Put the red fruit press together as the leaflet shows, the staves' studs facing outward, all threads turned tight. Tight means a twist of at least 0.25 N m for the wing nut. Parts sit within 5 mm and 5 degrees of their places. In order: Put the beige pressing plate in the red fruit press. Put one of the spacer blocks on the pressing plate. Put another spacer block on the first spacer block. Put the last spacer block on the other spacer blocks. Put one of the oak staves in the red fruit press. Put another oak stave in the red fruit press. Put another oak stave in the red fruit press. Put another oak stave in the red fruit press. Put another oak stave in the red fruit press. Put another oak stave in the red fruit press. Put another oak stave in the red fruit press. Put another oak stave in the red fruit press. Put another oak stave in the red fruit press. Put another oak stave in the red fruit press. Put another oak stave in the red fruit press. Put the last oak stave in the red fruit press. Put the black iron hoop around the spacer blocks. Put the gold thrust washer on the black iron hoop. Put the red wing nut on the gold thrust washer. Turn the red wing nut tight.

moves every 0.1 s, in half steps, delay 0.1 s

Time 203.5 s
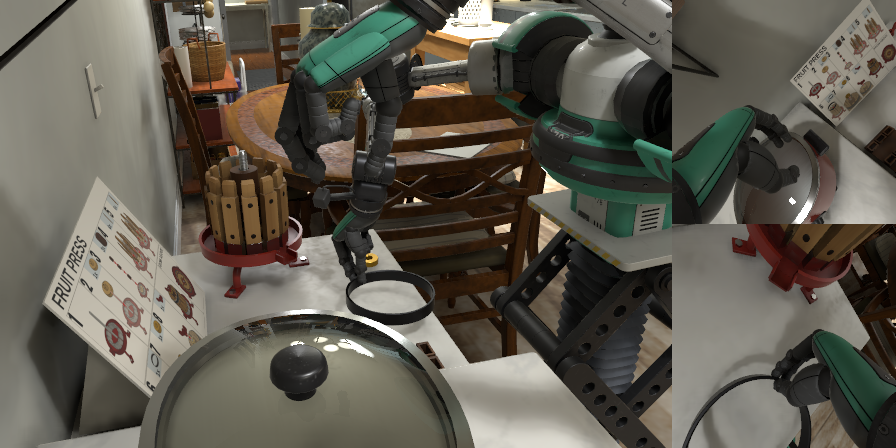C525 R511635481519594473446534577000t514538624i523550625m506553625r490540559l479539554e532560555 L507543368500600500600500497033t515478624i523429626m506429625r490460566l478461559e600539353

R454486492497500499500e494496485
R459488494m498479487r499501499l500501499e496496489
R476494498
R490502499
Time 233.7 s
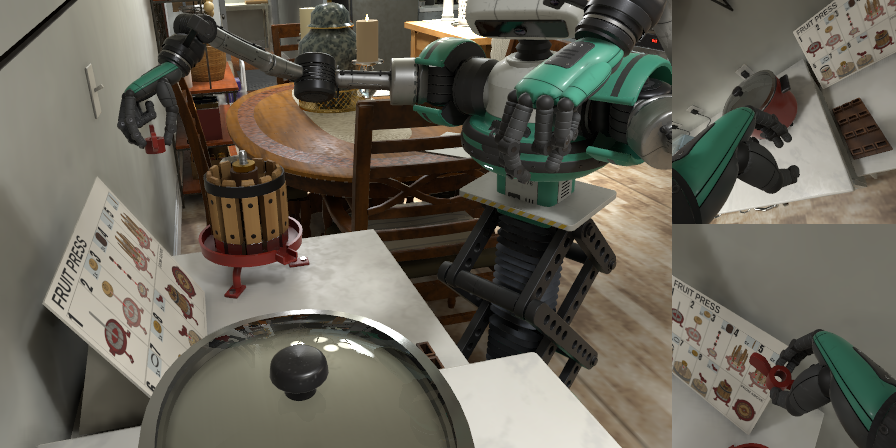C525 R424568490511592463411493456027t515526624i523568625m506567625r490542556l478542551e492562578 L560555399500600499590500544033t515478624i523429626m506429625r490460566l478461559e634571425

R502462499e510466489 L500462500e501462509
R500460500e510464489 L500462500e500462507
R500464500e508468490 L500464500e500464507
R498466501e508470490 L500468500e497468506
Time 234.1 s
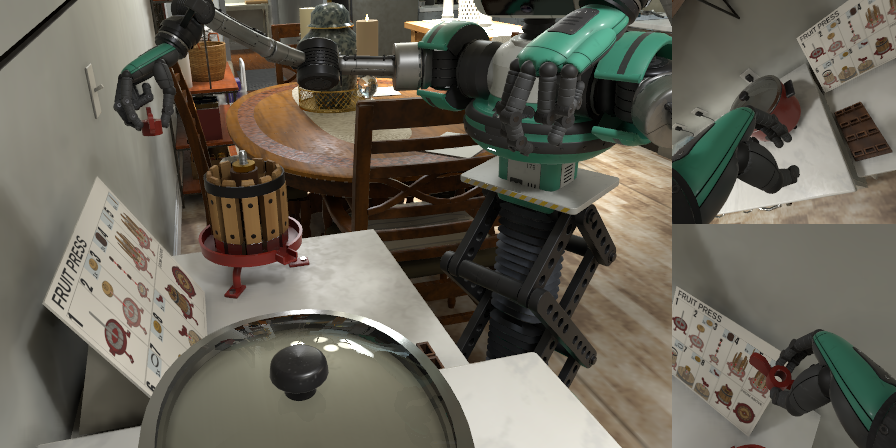C525 R424560490511592463411493456027t515526624i523568625m506567625r490542556l478542551e494554575 L560547399500600499590501544033t515478624i523429626m506429625r490460566l478461559e633562426

R500468500e508470490 L500470500e500468507
R500464500e509466488 L500464500e498464508
R502460499t503516496m500491497r500501499e510464485 L500460500e497460506
R501468502e509470488 L500468500e497466506
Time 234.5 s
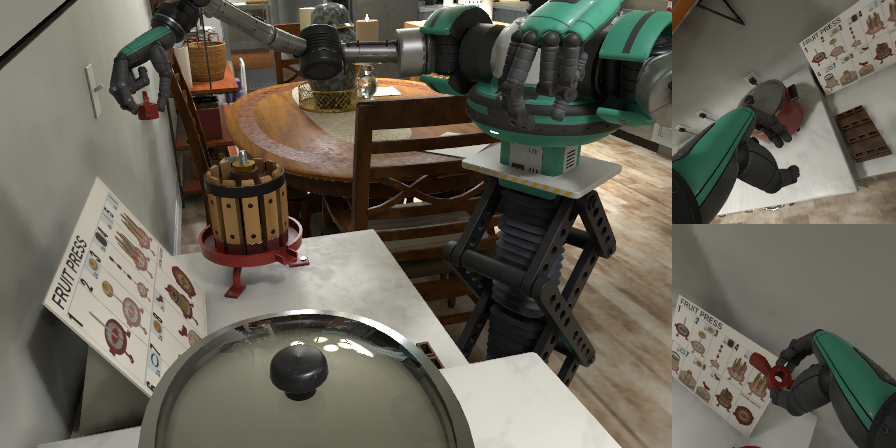C525 R424553490511592463411493456027t515526624i523568625m506567625r490542556l478542551e496547573 L560539399500600499590501544033t515477624i523429626m506429625r490460566l478461559e633555428

R500480500e507480489 L500482500502500499500e500476507
Re506492490 L500492500e501488502
Le498500501
R500502500
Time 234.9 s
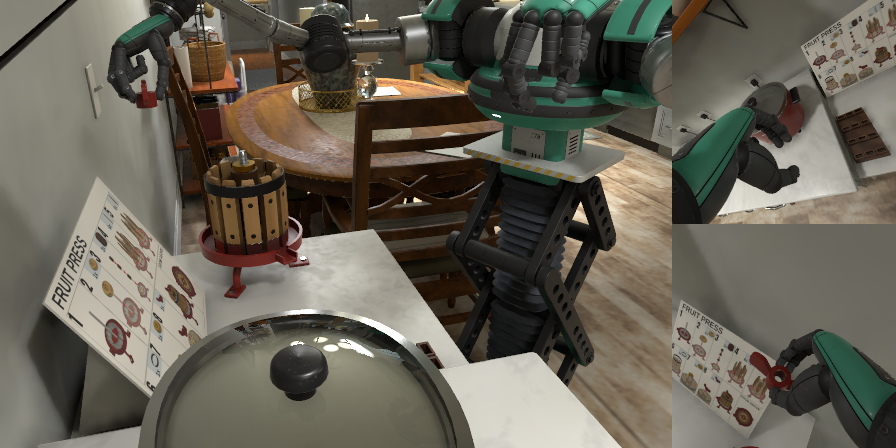C525 R424550490511592463411493456026t516526624i523568625m506567625r490543556l478542551e497543570 L560536399500600500590500544033t515477624i523429626m506429625r490460566l478461559e633549429

R500492500500500500500
hold
hold
R506496506500498500500
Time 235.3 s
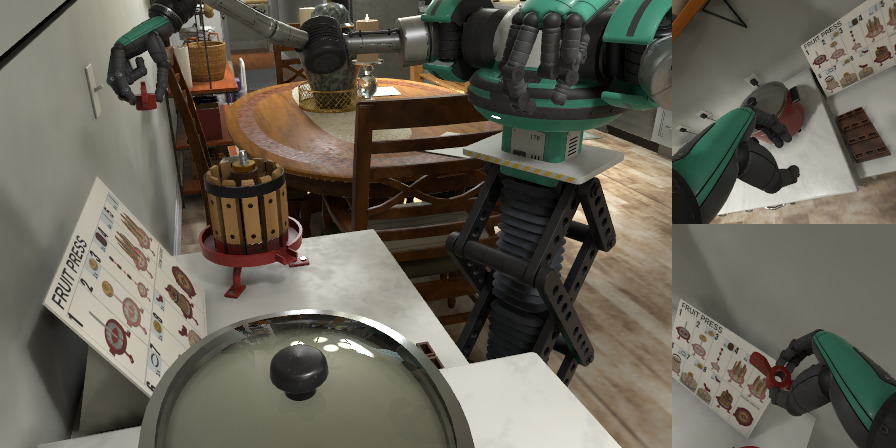C525 R424550490511592464411493456026t516526624i523568625m506567624r490543556l478542551e497543570 L560536399500600500590500544033t515477624i523429626m506429625r490460566l478461559e632550429

R511498510500496500500
R524514525500488500500 L500498500
R543532542500478500500
R557548562500470500500
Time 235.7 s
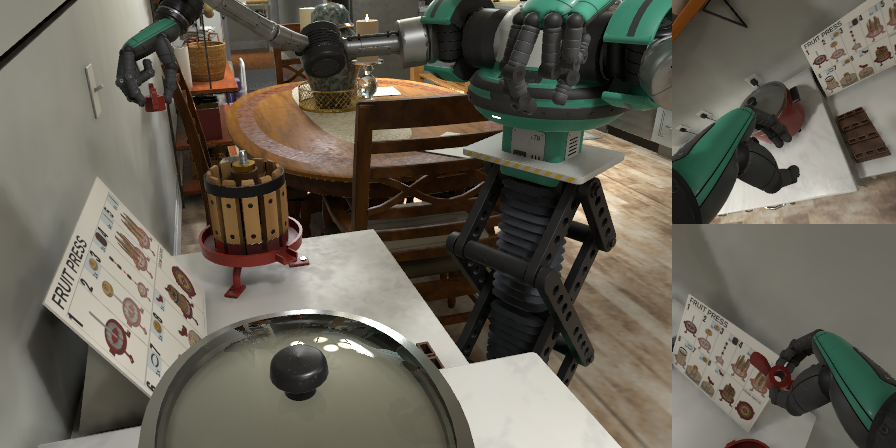C525 R428552493513593465414493450026t516526624i523568625m506566624r490543556l478542551e497546574 L560536398500600500590500544033t515478624i523429626m506429625r490460566l478461559e632550429

R568558572499464498500t501516496i499491498
R574562575499460498500
R576560574499460498500
R566552565501466497500
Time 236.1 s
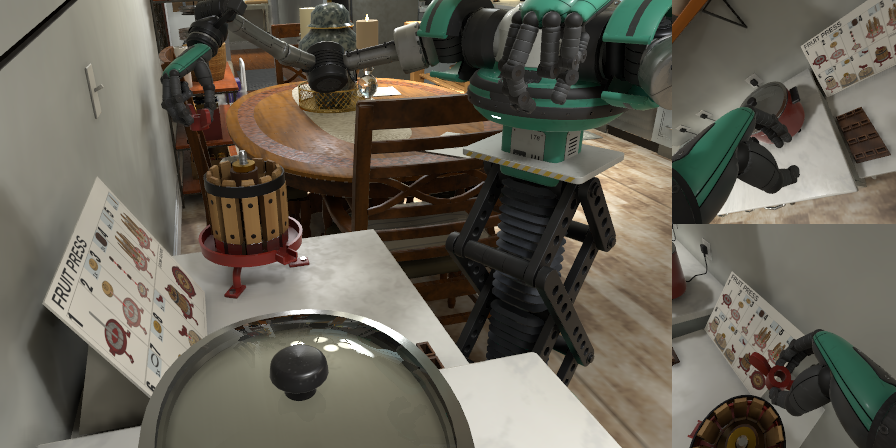C525 R442565508521593469429492430026t515525624i523568625m506566624r490543556l478542551e498559595 L559536399500600500590500544033t515478624i523429626m506429625r490460566l478461559e632550429

R554544552501472497500
R535532533499480498500
R516520516
R503508505
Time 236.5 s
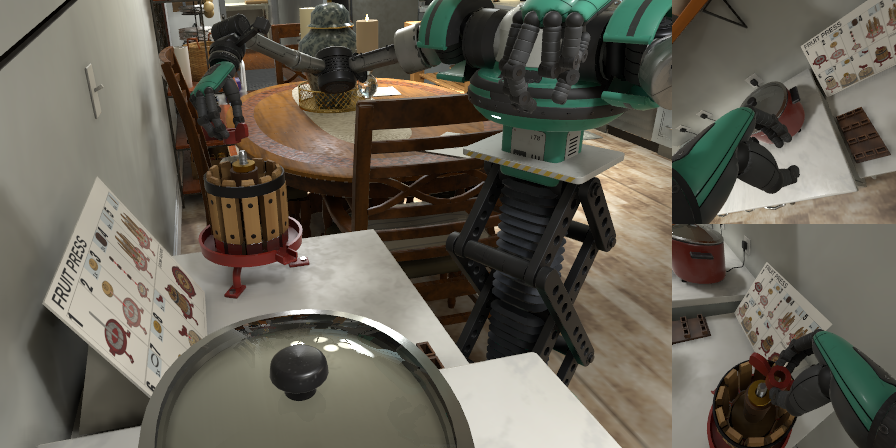C525 R452574518526593473443493418026t515525624i523568625m506566624r490543556l478542551e503563609 L560536399500600500590500544033t515477624i523429626m506429625r490460566l478461559e632550429

hold
hold
R502496499502500499500
hold
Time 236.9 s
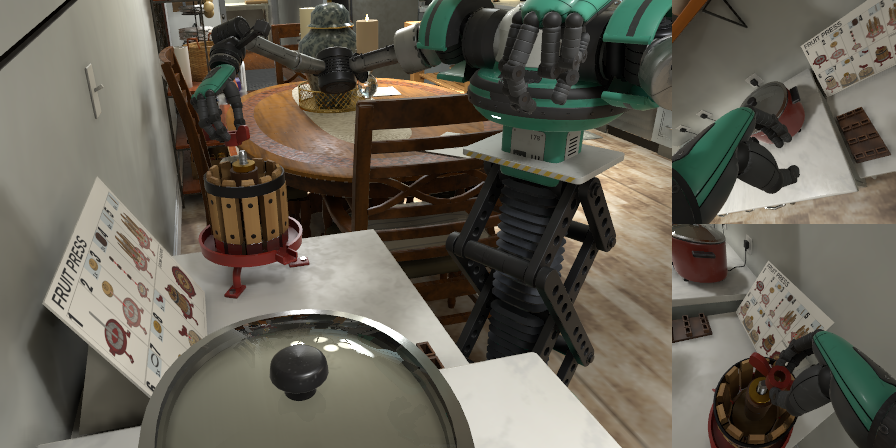C525 R452575518527592473443493418026t515525624i523568625m506566624r490543556l478542551e504564610 L560536399500600500590500544033t515477624i523429626m506429625r490460566l478461559e632550429

hold
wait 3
R498498501t500517496
hold
hold
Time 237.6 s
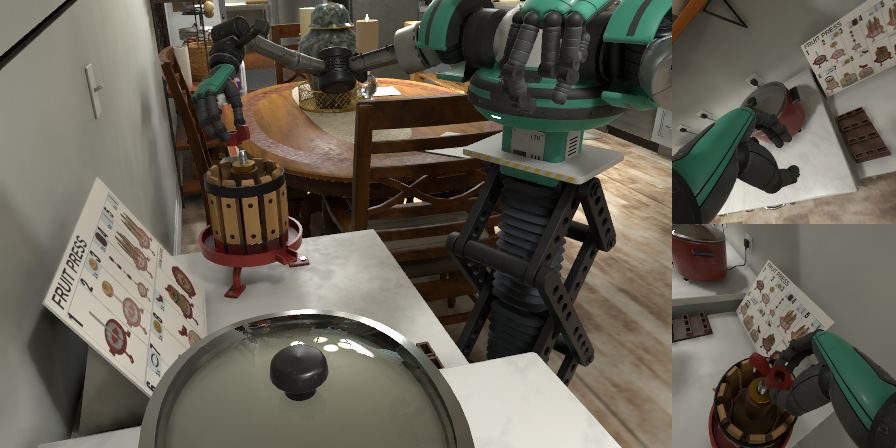C525 R452575518527593474443494418026t515525624i523568625m506566624r490543556l478542551e503564610 L560536399500600500590500544033t515478624i523429626m506429625r490460566l478461559e632550429

hold
R510500497498500501500e501494509
R518502492
R520504491
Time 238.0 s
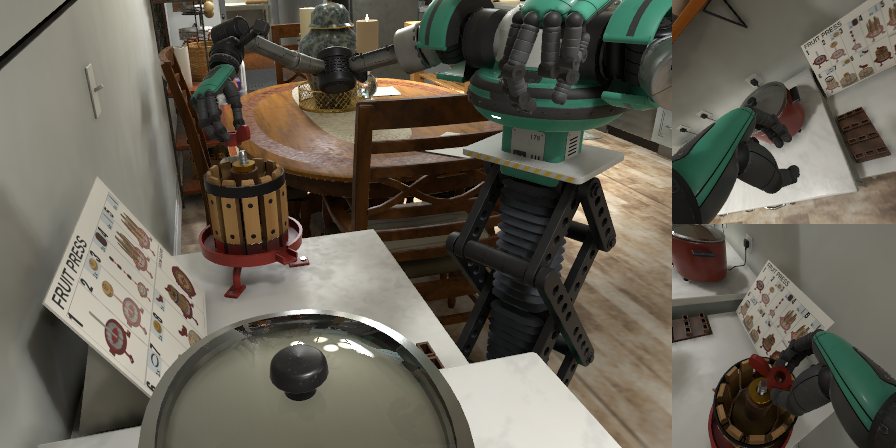C525 R453575518527592473443493418026t513525624i523567625m506566624r490543556l478542551e504563610 L560536399500600500590500544033t515478624i523429626m506429625r490460566l478461559e632550429

R518506492t503517496
R513508495
R506512499
R501512502
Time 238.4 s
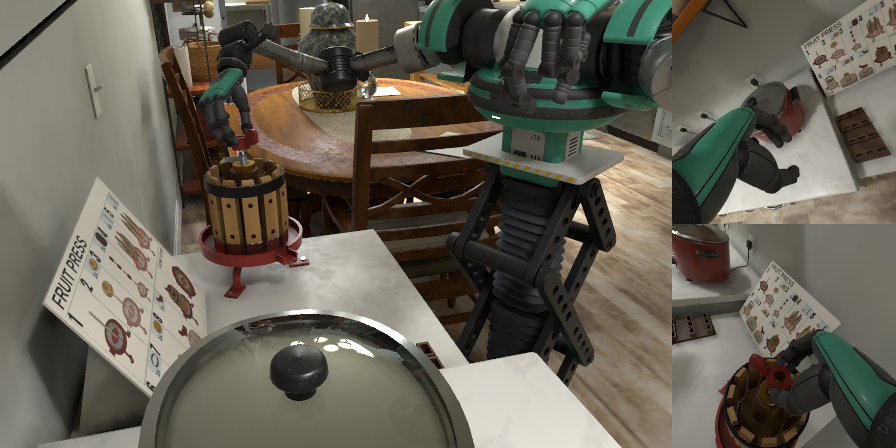C525 R456577516527592473443493418026t514525624i523567625m506566624r490543556l478542551e504564612 L560536399500600500590500544033t515477624i523429626m506429625r490460566l478461559e632550429

R501508502498502501500
R500506500500520500500
R503508501502540499500
R504508502502564499500
